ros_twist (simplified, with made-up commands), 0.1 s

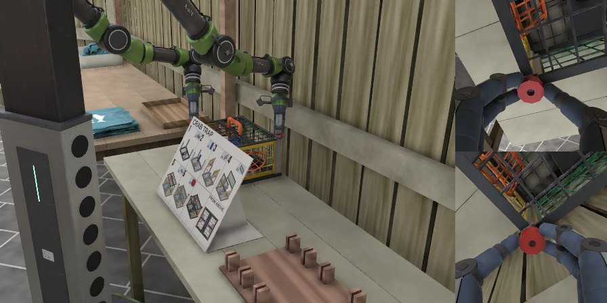R 574 -412 953, 2 1 -100, 93 37 3, 23, tips 0 -22 145, 12 18 147, -12 19 147. L 553 -55 953, 2 2 -100, -85 -53 -2, 22, tips 0 21 145, 12 -17 146, -12 -19 146. Base. Camera -1006 -1081 1582, 81 45 -38, 49 -87 0

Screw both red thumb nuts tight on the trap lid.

right_twist: {linear: {x: -0.005, y: -0.003, z: 0.006}, angular: {x: 0.00, y: 0.00, z: 0.26}}
right_gripper: {position: 0.027}
right_thumb: {thumb_x: 0.000, thumb_y: -0.014, thumb_z: 0.002}
right_index: {index_x: 0.000, index_y: 0.012, index_z: 0.003}
right_middle: {middle_x: 0.000, middle_y: 0.011, middle_z: 0.003}
left_twist: {linear: {x: 0.002, y: -0.007, z: -0.008}, angular: {x: 0.07, y: 0.00, z: 0.20}}
left_gripper: {position: 0.026}
left_thumb: {thumb_x: 0.000, thumb_y: 0.011, thumb_z: 0.001}
left_index: {index_x: 0.000, index_y: -0.014, index_z: 0.000}
left_middle: {middle_x: 0.000, middle_y: -0.014, middle_z: 0.001}
cmd_vel: {linear: {x: 0.000, y: 0.000}, angular: {z: 0.00}}
